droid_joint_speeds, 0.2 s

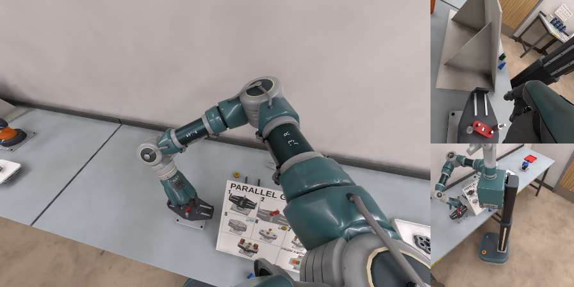R joints 88 18 -113 98 -64 89 51, 363 -21 959, -1 1 -100, -92 -39 0, 68, tips 15 -11 123, 16 102 125, 6 42 78, -10 40 66, -21 39 60. Torso joints 798. Base. Camera 127 -30 1515, 60 -23 -76, -36 -93 0

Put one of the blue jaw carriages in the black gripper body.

[0.00, 0.00, 0.00, 0.00, 0.00, 0.00, 0.00, 0.25, 0.000, 0.000, 0.000, 0.000, 0.000, 0.000, 0.000, 0.004, -0.007, 0.000, 0.000, 0.000, 0.000, 0.000, 0.000, 0.000, 0.000, 0.000, 0.00]
